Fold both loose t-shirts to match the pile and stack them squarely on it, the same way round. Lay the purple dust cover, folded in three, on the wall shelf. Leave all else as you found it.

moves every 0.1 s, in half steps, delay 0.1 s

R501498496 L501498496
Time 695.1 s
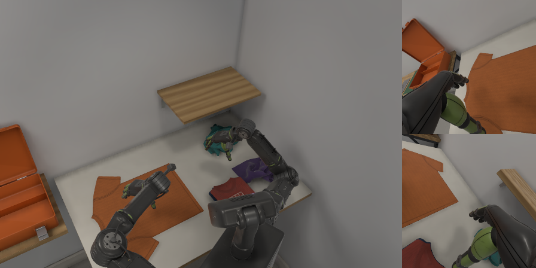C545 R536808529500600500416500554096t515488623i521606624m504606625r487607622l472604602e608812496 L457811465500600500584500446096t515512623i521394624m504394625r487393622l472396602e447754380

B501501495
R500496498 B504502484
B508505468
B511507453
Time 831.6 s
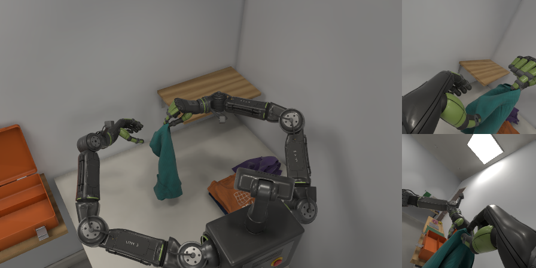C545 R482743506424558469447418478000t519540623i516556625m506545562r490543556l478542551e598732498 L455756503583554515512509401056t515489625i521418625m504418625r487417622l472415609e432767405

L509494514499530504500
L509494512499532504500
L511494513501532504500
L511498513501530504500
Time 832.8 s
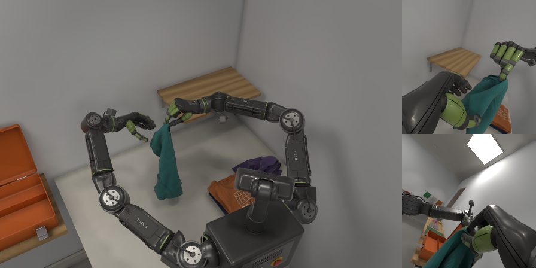C545 R482742505424558469447418478000t519540623i516556625m506545562r490543556l478542551e598732498 L464760506580558482471509405056t515489625i521418625m504418625r487417622l472415609e441766428

L522512493e490526491
L513504495e496518499
hold
hold
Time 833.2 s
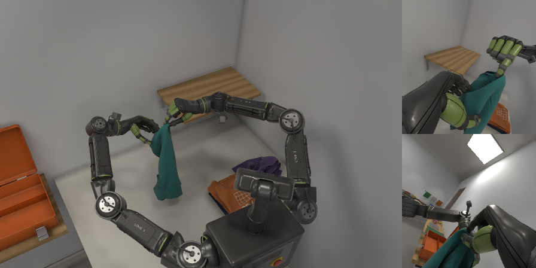C545 R482742506424558469447418478000t519540623i516556625m506545562r490543556l478542551e598732498 L467762505580557482472509405056t515489625i521418625m504418625r487417622l472415609e440769426

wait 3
L504498499
hold
hold
L507500497
L512504494
L512506491
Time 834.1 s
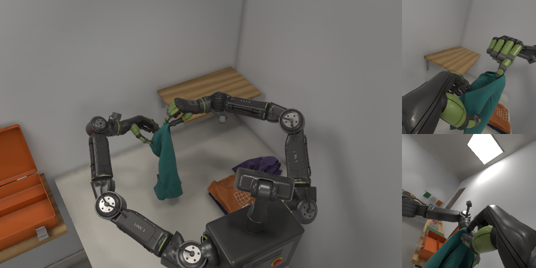C545 R482742506424558469447418478000t519540623i516556625m506545562r490543556l478542551e598732498 L467762505580557482472509405056t515489625i521418625m504418625r487417622l472415609e440769426

L511506488
L504502482502500500500
L499500479
L495498478
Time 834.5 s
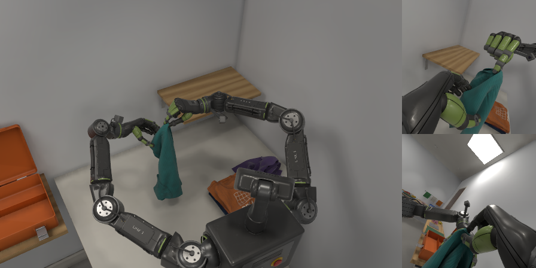C545 R483742506424558469447418478000t519540623i516556625m506545562r490543556l478542551e598732498 L468763502580558482472510405056t515489625i521418625m504418625r487417622l472415609e437771422

L494496482t500499500r500505500l500505500
L494494492t500493500i500503500m500502500r500506500l500506500
L493492503t500495500i500505500m500505500r500504500l500504500
L495490505i500502500m500501500r500503500l500503500
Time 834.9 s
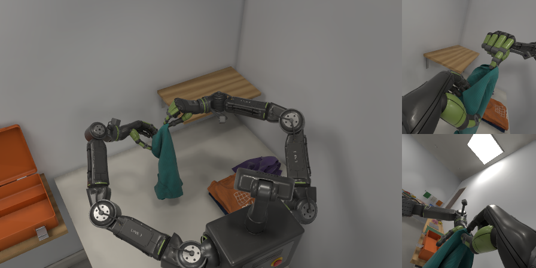C545 R482742505424558469447418478000t519540623i516556625m506545562r490543556l478542551e598732498 L467763500580558482472510405054t515487625i521418625m504418625r487421622l472419609e436772420

L497490505500500500500t501491499i500506500m500504500r500504500l500504500
L497490505t500499500i500501500m500501500l500504500
L497490505t500494499i500504500m500503500r500504500l500503500
L501494504t500499500i500504500m500504500r500502500
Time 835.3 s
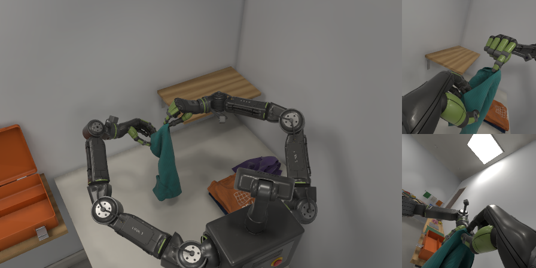C545 R482742506424558469447418478000t519540623i516556625m506545562r490543556l478542551e598732498 L465761502580557482472510405042t515480624i521424625m504423625r487426622l472424609e438770423

L503496503t500496500i500505500m500505500r500504500l500504500
L503498503i500505500m500505500
L505498503t500497500i500505500m500505500r500505500l500505500
L505498503t500496500i500504500m500505500r500503500
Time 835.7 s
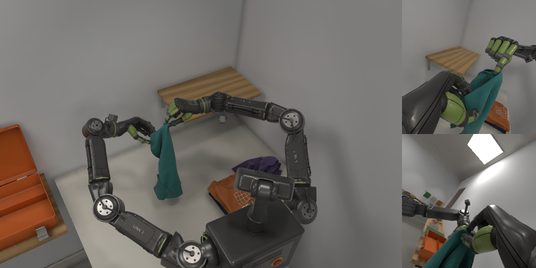C545 R482742506424558469447418478000t519540623i516556625m506545562r490543556l478542551e598732498 L464761503580557482472510405033t515477624i521429625m504428625r487430622l472428609e439769424

L505496503i500505500m500505500r500504500l500505500
L505496503t500496500i500504500m500505500r500503500
Lt500496500i500505500m500505500r500505500l500505500
L503498503t500496500i500504500m500505500
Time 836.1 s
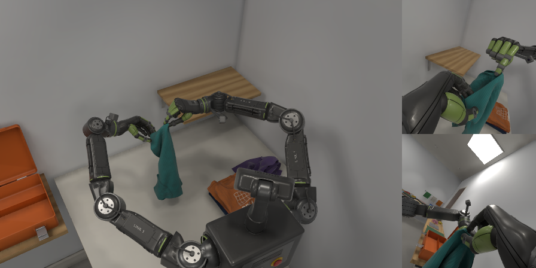C545 R482742506424558469447418478000t519540623i516556625m506545562r490543556l478542551e598732498 L465761504580557482472510405025t515473624i521434625m504433625r487434622l472432609e439769425

L503498503t500496500i500505500m500505500r500505500l500505500
L505496503t499496500m500504500
L505496503t499496500i500505500m500505500r500505500l500505500
L505498503t500496500
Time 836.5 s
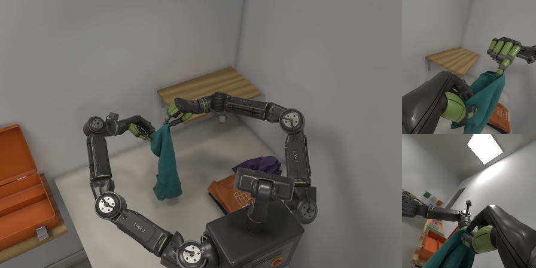C545 R482742506424558469447418478000t519540623i516556625m506545562r490543556l478542551e598732498 L465761505580557482472510405013t515468624i521440625m504440625r487440622l472438609e440769426

L505498503t500496500i500505500m500505500r500505500l501506500
Lt500495500i500505500m500505500r500506500l501506500
L504496501i500505500m500505500l500506500
L504496501t500495500i500506500m500505500r500506500l500506500
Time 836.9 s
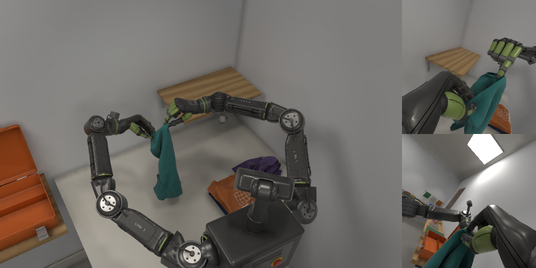C545 R482742506424558469447418478000t519540623i516556625m506545562r490543556l478542551e598732498 L465761506580557482472510405003t515463624i521446626m504446626r487446622l473445609e441768427

Lt500495500i500506499m500505500r500506500l500506500
Lt500495500i500506499m500505500
Lt500493499m500505499
Lt500493499i500503499m500502499
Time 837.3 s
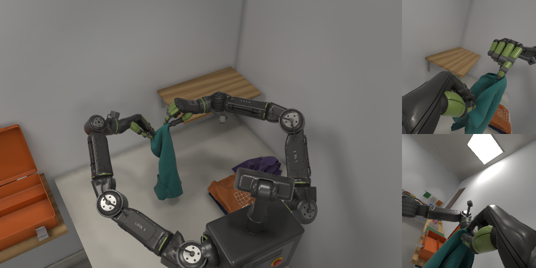C545 R482742506424558469447418478000t519540623i516556625m506545562r490543556l478542551e598732498 L465761506580557482472510405000t515461626i521449626m504450626r487452622l472451610e441768428

Lt501488496i499506498m500504498
Lt502480492i499510496m500506497
Lt503475490i498513495m501507496
hold
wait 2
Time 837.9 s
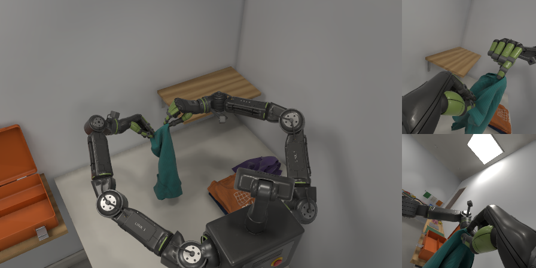C545 R482742506424558469447418478000t519540623i516556625m506545562r490543556l478542551e598732498 L465761506580557482472510405000t514458625i521450626m505451626r487453622l472452609e441768427

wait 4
L497494497500498500500t503479491i499512495r500499500l500499500
L489490495500496500500t502494497i500499500m499493500r499491502l497490502
L481484494500492498500t501520501i501477502m498473502r499473503l498476503
L477482495500490498500t501534500i501463500m499461500r498460500l499463500
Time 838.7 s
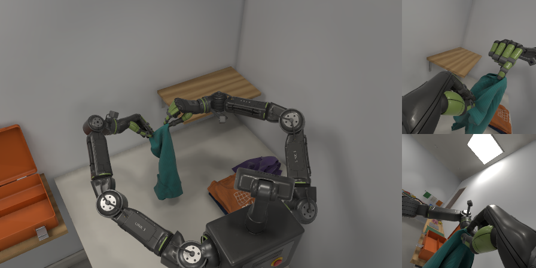C545 R482742506424558469447418478000t519540623i516556625m506545562r490543556l478542551e598732498 L464760506580557483473510404000t514458625i520449626m505450625r487451622l472449610e441768427

L477484495500488498500t501537500i500469499r501472499l503473499
L481486492500488500500i500481498l502483497
L488492491500490500500t500510499i500492499m500494499r502493498l502491497
L492494490499490498500
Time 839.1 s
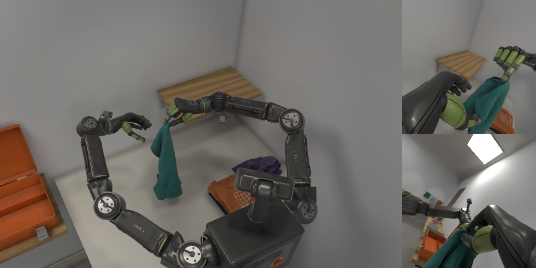C545 R482742506424558469447418478000t519540623i516556625m506545562r490543556l478542551e598732498 L458756505582556491482510402067t515494624i521413626m504412626r487415623l472414610e439767423

L492498490499490498500e488500479
L494498490499490498500
L494498490500488500500
L496498491500488500500
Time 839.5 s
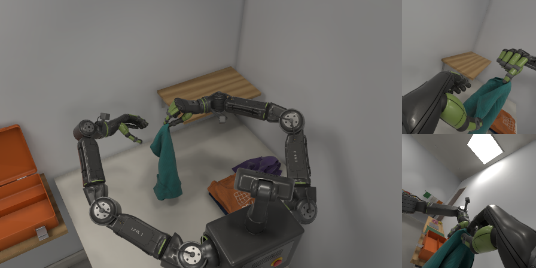C545 R482742506424558469447418478000t519540623i516556625m506545562r490543556l478542551e598732498 L456756503584555497490509401070t515496624i521411626m504411625r488410622l472409608e436768417

L496500491499490498500
L498502489499490498500
L500502490498490500500
L501504488498488500500
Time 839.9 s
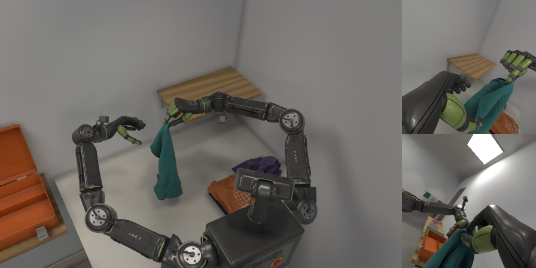C545 R482742506424558469447418478000t519540623i516556625m506545562r490543556l478542551e598732498 L455757502584554502497509400070t515496624i521411626m504411625r488410622l472409608e434769413

L503506488500488498500
L505506487500490498500
L507504489498492500500
L508504492498494500500
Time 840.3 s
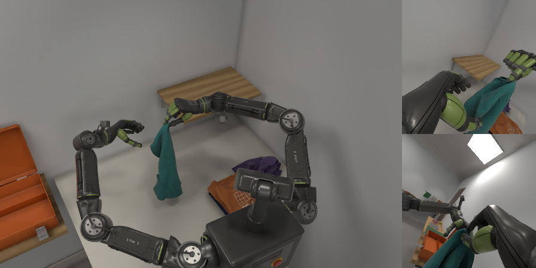C545 R482742505424558469447418478000t519540623i516556625m506545562r490543556l478542551e598732498 L454759499584553510507508401070t515496624i521411626m504411625r488410622l472409608e431771405

hold
hold
hold
hold
hold
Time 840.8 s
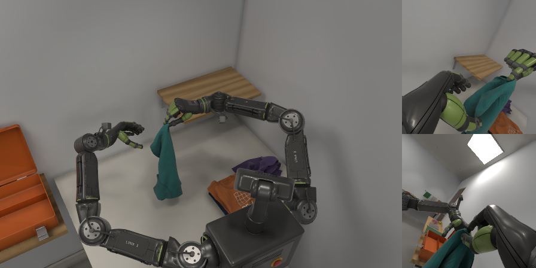C545 R482742506424558469447418478000t519540623i516556625m506545562r490543556l478542551e598732498 L455759499584553511508507401070t515496624i521411626m504411625r488410622l472409608e431772404

hold
L512496503499494498500t500497500m500501500r500502500l500502501
L519494506497488495500t500491500i500503500m500502500
L528492511494482492500t500496500i499500500m500501500
L536494512492480490500t500492500i500504500m500503500
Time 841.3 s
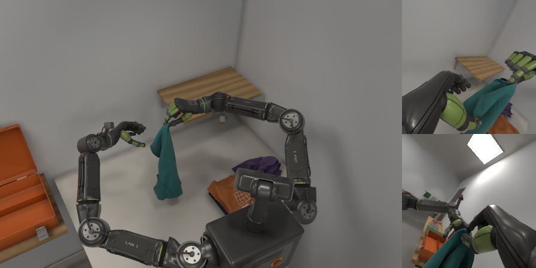C545 R482742506424558469447418478000t519540623i516556625m506545562r490543556l478542551e598732498 L457759500585551515515505401064t515491624i521412626m504412625r488412622l472410609e430772403

L538498513494484492500t500504500i500501500m500501500e499492485
L538504513497490495500
L537510511m500499500
L536516506
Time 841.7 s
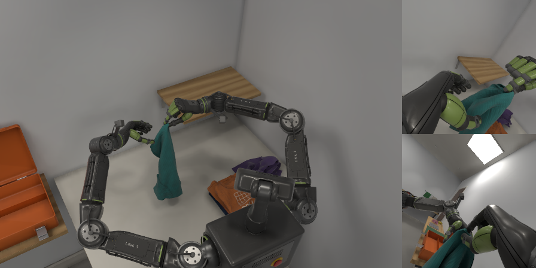C545 R483742506424558469447418478000t519540623i516556625m506545562r490543556l478542551e598732498 L466760504585547522525500403065t515493624i521413626m504413625r488412622l472411609e430771401

L530516503
L522514501
L515508499
L506500499
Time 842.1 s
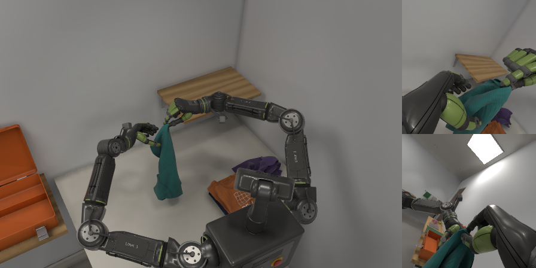C545 R482742506424558469447418478000t519540623i516556625m506545562r490543556l478542551e598732498 L470763505585547522525500403066t515494624i521413626m504413625r488412622l472411609e430772401

hold
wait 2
L504498499t500499500i500499500r500503500l500502500
Lt500495500i500501500m500501500r500506500l500505500
L507500497i500503500m500505500r500504500l500503500
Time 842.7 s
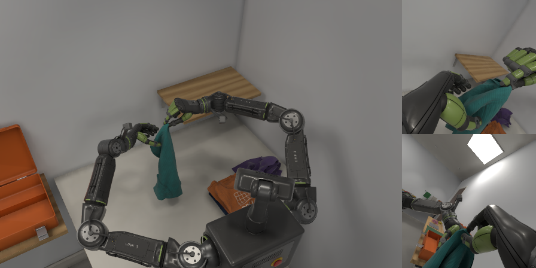C545 R482742506424558469447418478000t519540623i516556625m506545562r490543556l478542551e598732498 L470763505585547522525500403065t515493624i521413626m504413625r488415622l473413609e430772401

Lt500495500r500505500l500504500
Lt500496500i500504500m500505500r500504500l500503500
L504498499t500496500i500504500m500505500
Lt500496500i500504500m500505500r500504500l500504500
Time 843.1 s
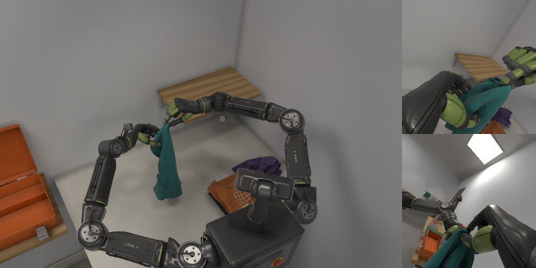C545 R482742506424558469447418478000t519540623i516556625m506545562r490543556l478542551e598732498 L471763505585547522525500403055t515487624i521417626m504418625r488420622l473417609e430772400

L505498497t500496500i500504500m500505500
Lt500501500i500501500m500501500
Lt500495499i500503499m500502499
Lt500499500i500503500m500501500
Lt500494500i500504500m500502500
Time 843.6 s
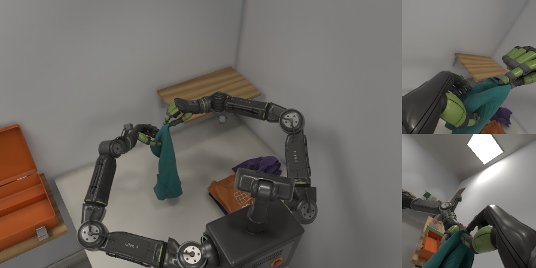C545 R482742506424558469447418478000t519540623i516556625m506545562r490543556l478542551e598732498 L471763504585547522525500403045t515482624i521422625m504423625r488423622l473421609e430772400

Lt500498500i500504500m500503500r500503500l500503500
Lt500494499r500506500l500506500
Lt501487498i500507499m500504499r500507500l500507500
Lt501483497i500508499m500505499
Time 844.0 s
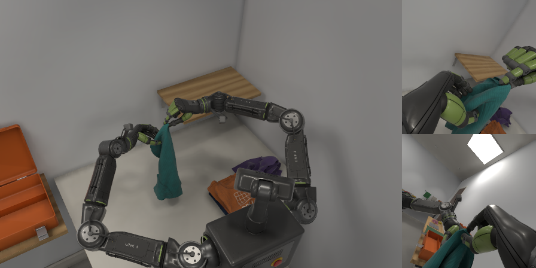C545 R482742506424558469447418478000t519540623i516556625m506545562r490543556l478542551e598732498 L471763504585547522525500403037t515478624i521426625m504426625r488427622l472425609e430772400

L505498497t501484496i500509498m500505499r500503500l500503500
Lt501489497i500507498m500506499r500504500l500504500
Lt500492498i500506499m500505500r500505500l500505500
Lt500497500m500504500
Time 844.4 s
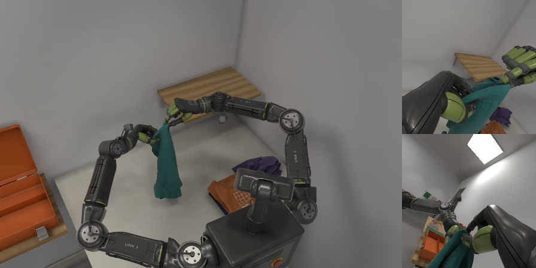C545 R482742506424558469447418478000t519540623i516556625m506545562r490543556l478542551e598732498 L471763504585547522525500403010t517460620i521437623m504433624r488433622l472431609e430772400

L503496497t500496499i500504500m500504500r500504500l500504500
Lt500496500i500504500m500504500r500504500l500504500
L505498497t500495499i500504500m500504500r500504500l500504500
L505498497t500495499i500505499m500504500r500504500l500503500
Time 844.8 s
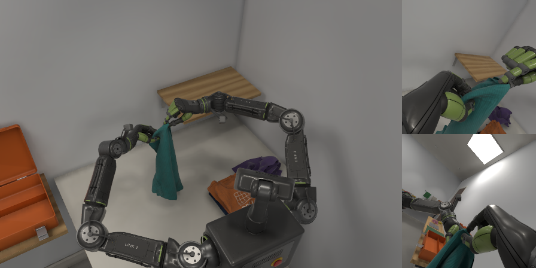C545 R482742506424558469447418478000t519540623i516556625m506545562r490543556l478542551e598732498 L471763504585547522525500403003t517457620i521440624m504438624r488438622l472436609e430772400

Lt500494498i500506498m500504499r500504500l500504500
Lt500493498m500504499
L505498497i499506498r500502500
Li499507498r500502500l500502500
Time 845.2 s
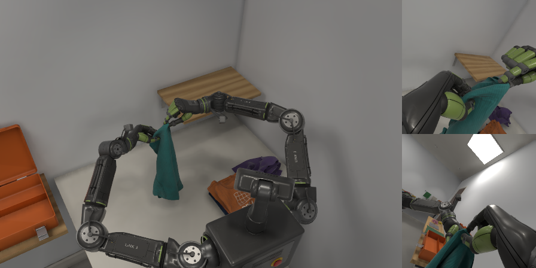C545 R482742506424558469447418478000t519540623i516556625m506545562r490543556l478542551e598732498 L471763504585547522525500403001t517456621i521440624m504440624r488441622l472440609e430772400

Lt500492497m500503499
Li500508498
L503498497m501504499r500501500
Lr500501500l500501500
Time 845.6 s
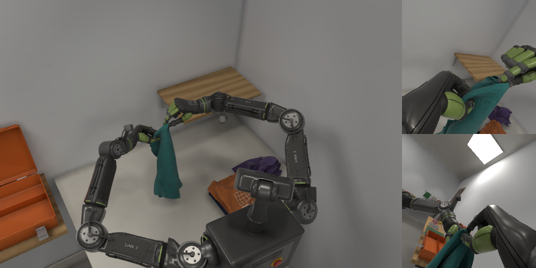C545 R482742506424558469447418478000t519540623i516556625m506545562r490543556l478542551e598732498 L471763503585547522525500403001t517456621i521441624m504441624r488443622l472441609e430772399

Lt500491497i500508498
Lm500504499r500501500
Li500509497r500501500l501501500
Lt500490496m500505499r500502500l501502500
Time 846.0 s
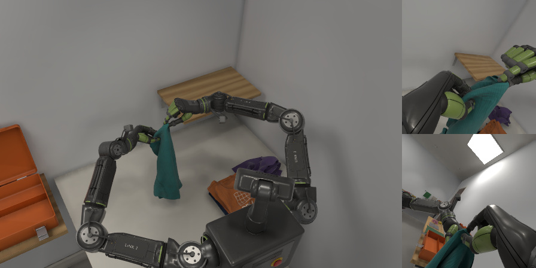C545 R482742506424558469447418478000t519540623i516556625m506545562r490543556l478542551e598732498 L471763503585547522525500403000t517456621i521441625m504441625r488444622l472442609e430772399

Lt500489496i499510497
Lm500505498
Lr500501500
Lt500488495i500511496m500505498r500502500l500501500
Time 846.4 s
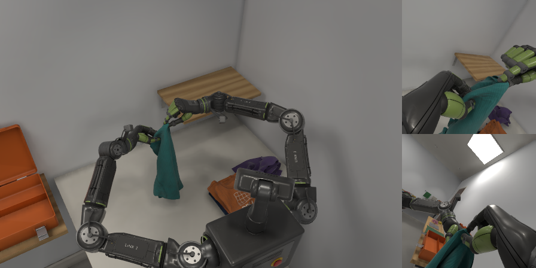C545 R482742506424558469447418478000t519540623i516556625m506545562r490543556l478542551e598732498 L471763503585547522525500403000t517456622i520441625m504442625r488445622l473444609e430772399

hold
hold
hold
hold
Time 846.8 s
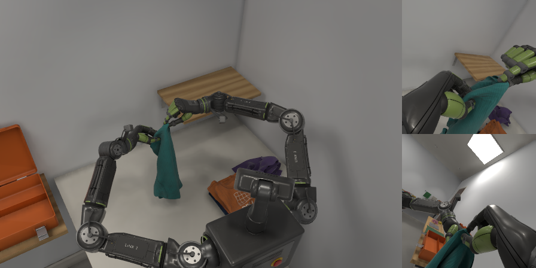C545 R482742506424558469447418478000t519540623i516556625m506545562r490543556l478542551e598732498 L471763503585547522525500403000t517456622i521441625m504442625r488447622l473445609e430772399

Lm500505498
hold
hold
hold
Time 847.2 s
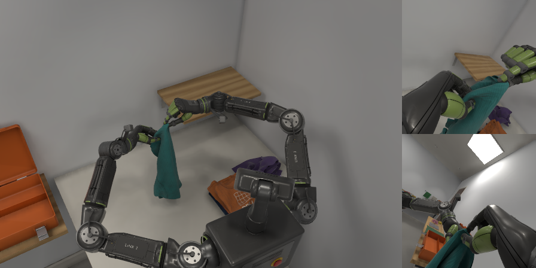C545 R482742506424558469447418478000t519540623i516556625m506545562r490543556l478542551e598732498 L471763503585547522525500403000t517456622i521441625m504442625r488447622l473445609e430772399

hold
hold
hold
hold
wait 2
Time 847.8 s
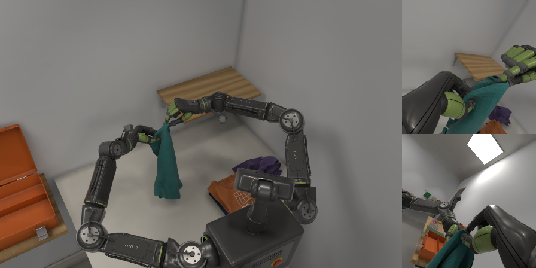C545 R482742506424558469447418478000t519540623i516556625m506545562r490543556l478542551e598732498 L471763503585547522525500403000t517456622i521441625m504442625r488447622l473445609e430772399

hold
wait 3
L497484495502496500500
R504500499e502510509 L490468489504494501500
R507500497e506514512 L484452482508490502500
